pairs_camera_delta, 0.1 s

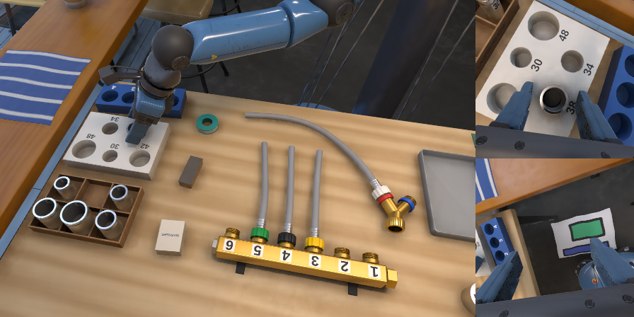R -182 -473 807, -29 67 69, 25 -64 73, 94. L -224 -70 727, -51 54 67, -10 -81 57, 59. Camera 610, 1 -58 -82

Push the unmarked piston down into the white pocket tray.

R: position x=+0 y=+0 z=+0 | L: position x=+1 y=-8 z=-11 rotation rx=+0.0 ry=+0.1 rz=-0.1 grip=+33
